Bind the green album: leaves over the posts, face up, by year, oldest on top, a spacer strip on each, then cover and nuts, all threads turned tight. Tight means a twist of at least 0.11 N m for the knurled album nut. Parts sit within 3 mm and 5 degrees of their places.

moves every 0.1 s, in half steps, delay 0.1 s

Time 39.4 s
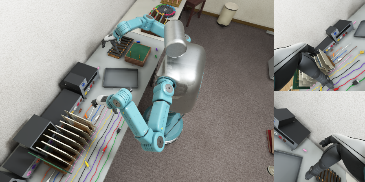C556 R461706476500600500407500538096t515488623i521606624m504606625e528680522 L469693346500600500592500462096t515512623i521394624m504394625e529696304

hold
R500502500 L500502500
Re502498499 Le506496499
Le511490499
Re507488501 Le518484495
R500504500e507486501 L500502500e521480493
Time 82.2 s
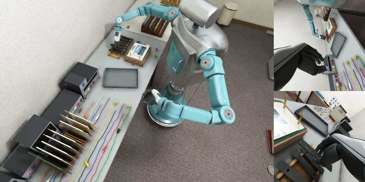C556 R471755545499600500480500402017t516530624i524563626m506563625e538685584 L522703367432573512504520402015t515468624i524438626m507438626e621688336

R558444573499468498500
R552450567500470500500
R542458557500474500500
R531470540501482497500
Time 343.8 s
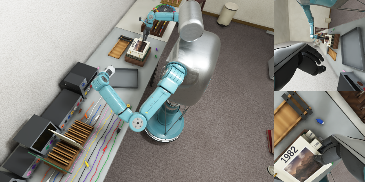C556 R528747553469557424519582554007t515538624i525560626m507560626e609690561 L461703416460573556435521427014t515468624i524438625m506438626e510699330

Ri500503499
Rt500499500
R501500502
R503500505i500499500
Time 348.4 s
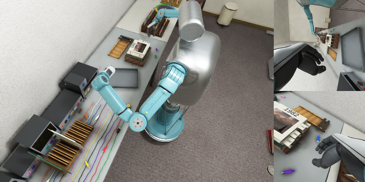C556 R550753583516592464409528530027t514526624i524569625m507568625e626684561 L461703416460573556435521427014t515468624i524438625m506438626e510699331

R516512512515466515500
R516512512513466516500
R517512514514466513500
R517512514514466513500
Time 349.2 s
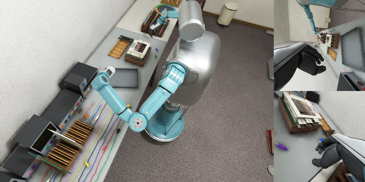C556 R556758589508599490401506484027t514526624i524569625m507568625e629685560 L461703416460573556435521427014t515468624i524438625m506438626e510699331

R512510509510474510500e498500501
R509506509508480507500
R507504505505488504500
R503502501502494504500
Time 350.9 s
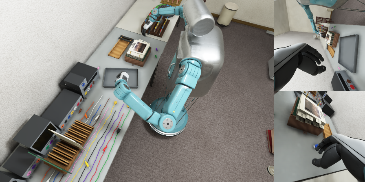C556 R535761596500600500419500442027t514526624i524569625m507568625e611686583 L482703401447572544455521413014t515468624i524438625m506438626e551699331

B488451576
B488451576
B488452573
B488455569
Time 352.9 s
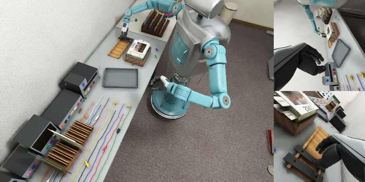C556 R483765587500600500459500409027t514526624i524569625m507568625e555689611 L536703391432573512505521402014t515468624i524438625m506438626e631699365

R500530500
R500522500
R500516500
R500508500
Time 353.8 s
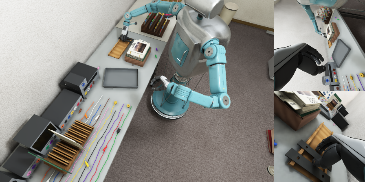C556 R483773587500600500459500409027t515526624i524568625m507568625e554694608 L536703391432573512505521402014t515468624i524438625m506438626e631699365

Rt500504500i500496500m500495500
Rt500503500i500496500m500495500
Rt500499500i500496500m499500500
Rt500501500i500501500m500499500
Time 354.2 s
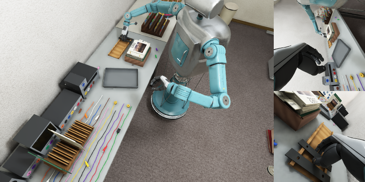C556 R483772587500600500459500409019t515529624i524564625m507563626e554694608 L536703391432573512505521402014t515468624i524438625m506438626e631699365

Rt500506499i500499500m500498499
Rt501510497i499498499m500495498
Rt501511497i499495499
hold
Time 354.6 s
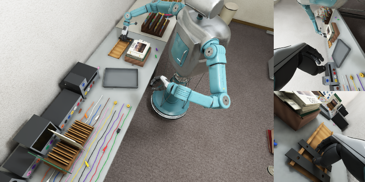C556 R483772587500600500459500409018t515530624i524564625m507563626e554694608 L536703391432573512505521402014t515468624i524438625m506438626e631699365

Ri499494499m499494498
hold
hold
R501488497
R502472495
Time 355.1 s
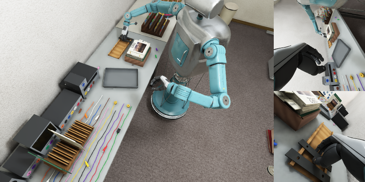C556 R483772587500600500459500409017t515530624i523563626m506562625e554694608 L536703391432573512505521402014t515468624i524438625m506438626e631699365

R504450486
R509434475
R513420461
R517414448
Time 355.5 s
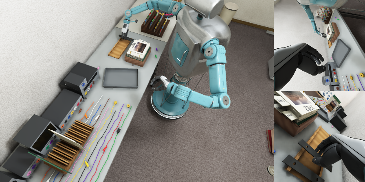C556 R484763584500600500459500409017t515530624i523563626m506562625e556687612 L536703392432573512505521402014t515468624i524438625m506438626e631699365

R523422433500498500500
R527438419
R530458409
R535472401
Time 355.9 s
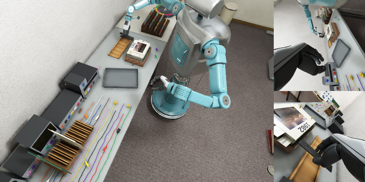C556 R489747570500600501459501409017t515530624i523563626m506562625e560677616 L536703391432573512505521402014t515468624i524438625m506438626e631699365

R537482396497498499500
R537486391
R537486391499498498500
R537486391e469534476
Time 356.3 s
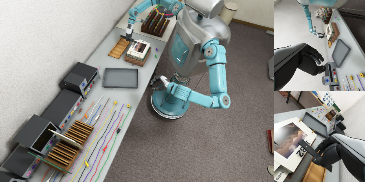C556 R496742548500600500460500408017t515530624i523563626m506562625e558679615 L536703391432573512505521402014t515468624i524438625m506438626e631699365

R536490394
R535492397498498501500t500510498i500495498
R534500407
R526506422
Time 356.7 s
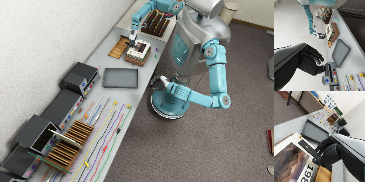C556 R504740526500600500461500408017t515530624i523563626m506562625e551687609 L536703391432573512505521402014t515468624i524438625m506438626e631699365

R519512447
R511514467
R505510484
hold
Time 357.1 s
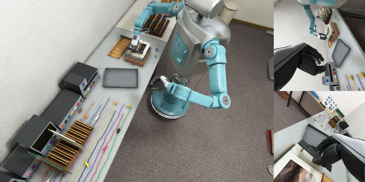C556 R508742513500600500462500408017t515529624i524562625m506562625e546695602 L536703391432573512505521402014t515468624i524438625m506438626e631699365

hold
R501500502
hold
R500504500500498500500
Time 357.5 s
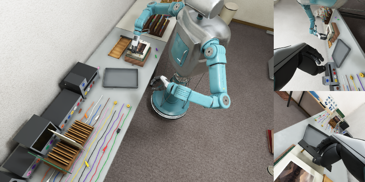C556 R509742513500600500462500408017t515529624i524562625m506562625e546696601 L536703391432573512505521402014t515468624i524438625m506438626e631699365

R500510500502496499500
R501514502502496499500
R501512502502496499500
R501512502
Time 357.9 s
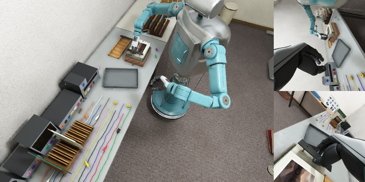C556 R509744513500600501464501407017t515529624i524562625m506562625e546696601 L536703391432573512505521402014t515468624i524438625m506438626e631699365

R500510500501498502500
R500512500
R500512500
R501512502
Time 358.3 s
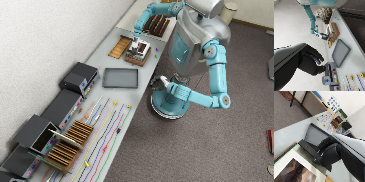C556 R509747513500600501465501406017t515530624i524562625m506562625e546697601 L536703391432573512505521402014t515468624i524438625m506438626e631699365

R499510503500498500500
R500508500
R501504497
R502502499500502500500
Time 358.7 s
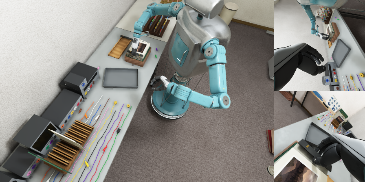C556 R509749513500600501466501406017t515530624i524563625m506562625e546697601 L536703391432573512505521402014t515468624i524438625m506438626e631699365

R503504501499504498500
R500504500
R497504499
R499504498
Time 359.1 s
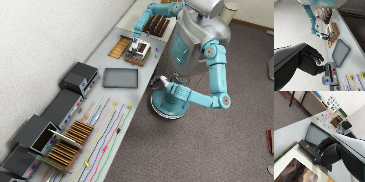C556 R509749513500600501464501407017t514530624i524562625m506562625e546698601 L536703391432573512505521402014t515468624i524438625m506438626e631699365

R502506499500498500500
hold
hold
R500504500504500498500
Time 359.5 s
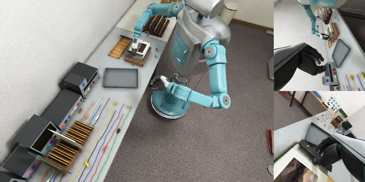C556 R509749513500600501465501406017t514529625i524562625m506562625e546698601 L536703392432573512505521402014t515468624i524438625m506438626e631699365

R501504497507500496500
R499504498
R500506500
R502506499
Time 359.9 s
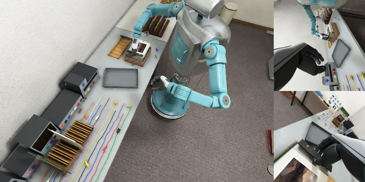C556 R509749513501600504465504406017t515529625i524562625m506561625e545698599 L536703391432573512505521402014t515468624i524438625m506438626e631699365

R503506496
R504508498
R503508501500502500500
R501508502i499498499m500497499
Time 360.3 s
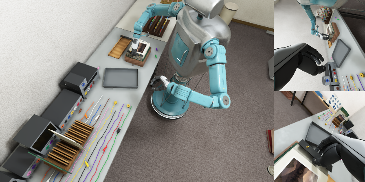C556 R509749512501600503465504406017t514529625i524561625m506561625e545698599 L536703392432573512505521402014t515468624i524438625m506438626e631699365

R497508499t502512496
R499508498
R500504500
hold
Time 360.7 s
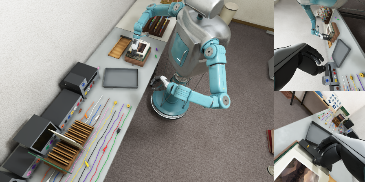C556 R509750512501600504464504407017t515530624i523563625m506562625e545699599 L536703391432573512505521402014t515468624i524438625m506438626e631699365

hold
Rt502510498i500495499m500494498
hold
hold
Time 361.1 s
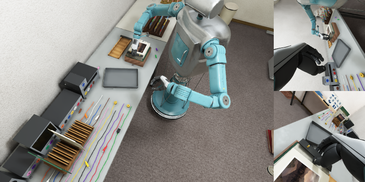C556 R509750513501600504464504407018t515530624i524563625m506563626e545699599 L536703391432573512505521402014t515468624i524438625m506438626e631699365

hold
R500502500t501508498i499497499m500496498
Rt500503500i500499500m500499500
Rt500499500i500501500m500501500
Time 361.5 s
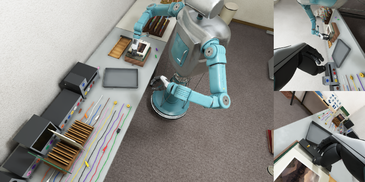C556 R509751513501600504464504407018t515530624i524563625m506562625e545699599 L536703391432573512505521402014t515468624i524438625m506438626e631699365

Rt500499500i500501500m500501500
Rt500498500i500502500m500502500
Rt500498500i500503500m500503500
Rt500497500i500503500
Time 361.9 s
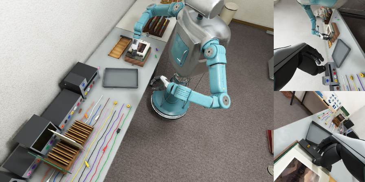C556 R509751513501600504464504407022t515528624i524565625m507564626e545699599 L536703391432573512505521402014t515468624i524438625m506438626e631699365

hold
Rt500499500m500503500
hold
R500498500
R500486500
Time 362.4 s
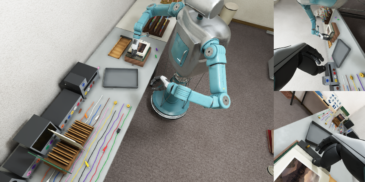C556 R509751513501600504464504407026t515526624i524567625m507568626e545699599 L536703391432573512505521402014t515468624i524438625m506438626e631699365

R500472500
R500464500
R500464500i500501500
R500478500
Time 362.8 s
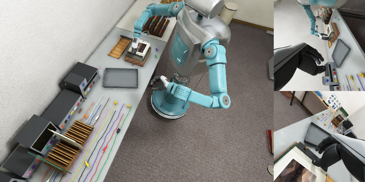C556 R509746513501600504464504407027t515526624i524567625m507569626e545697600 L536703391432573512505521402014t515468624i524438625m506438626e631699365

R500492500
hold
hold
R499492498499500498500t500503500i500498500m500497499 L493508492497500499500
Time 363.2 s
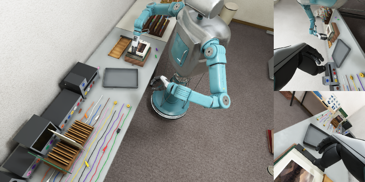C556 R509743513501600504464504407028t515526624i524568625m507569626e544696600 L536703391432573512505521402014t515468624i524438625m506438626e631699365

R498482496499500494500t501503499i500499500 L487518484496498500500
R493470492496502488500t501507499i499497500m500496499 L478530471493496499500
R491460487493506483500t500501500i500501500m499500500 L466542459488496499500
R488456482489510476500t500503500i500499500m500499500 L457554446483494498500
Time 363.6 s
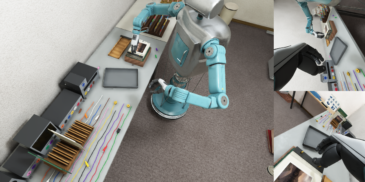C556 R508738511507600501463504407021t515530624i524566625m507566625e543696599 L532708387432573508507517402014t515468624i524438625m506438626e629700365

R485456476487512471500t500498500i500499500 L452562442481494499500
R484456475485512467500t500502500m500499500 L456560444483494498500
R484458475486512466500t500498500i500499500 L463552452486494499500
R482458476486512466500 L472536465488496499500
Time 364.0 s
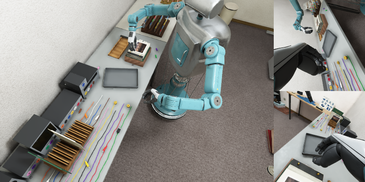C556 R506728506528595490456504410020t515530624i524566625m506565625e539695594 L523720375433574497510505401014t515468624i524438625m506438626e621702367

R484460475484512466500 L481522478493496499500
R484460475484512466500 L492510489
R485460476486512466500
R485460476486512466500e482496476 L500500500
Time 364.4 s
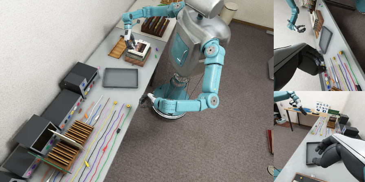C556 R503719500550584477450506414021t515529624i524565625m506565625e534696588 L519724370434574492512500401014t515468624i524438625m506438626e617703368

R486462474484512466500
R486462474484514466500
R487462475486514466500
R487460475486512466500
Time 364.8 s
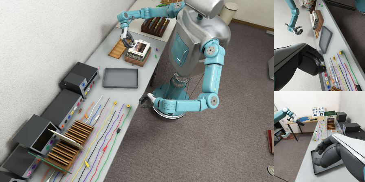C556 R501710494566565463444510418021t515528624i524565625m506565625e531696583 L519724370434574492513500401014t515468624i524438625m506438626e617703368

R487462475485512467500
R488468477487512471500
R490474481488510474500
R492480486492506481500
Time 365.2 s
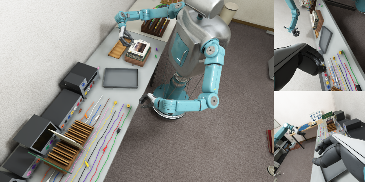C556 R499701489575545452440515421021t515528624i524565625m506565625e529697578 L519724370434574492513500401014t515468624i524438625m506438626e617703368

R497488490495504487500
R499494494
R499498498
hold
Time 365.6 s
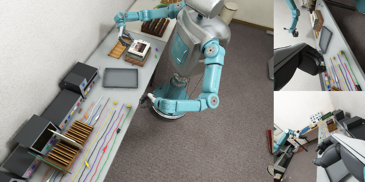C556 R498699487577537448440518422021t515528624i524565625m506565625e528698576 L519724370434574492513500401014t515468624i524438625m506438626e617703368

hold
B500501500
B502504498
B505510494
B508517489
